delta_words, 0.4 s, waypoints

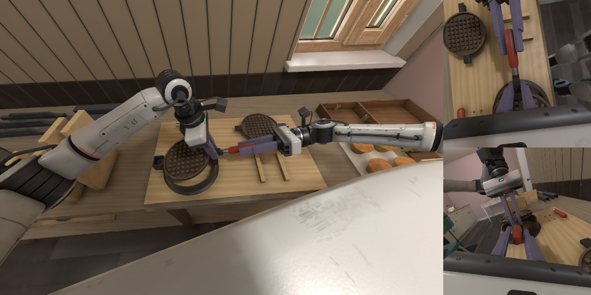R 70 407 293, -97 23 -7, 4 44 90, 34. L -25 424 284, 28 96 2, 8 0 -100, 18. Base. Head -19 54. Camera 534, 0 81 59, 100 0 0

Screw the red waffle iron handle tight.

R near 1 tipaway 52 ccw 13 tipleft 4 L up 2 tipright 1 close 18 B500500500
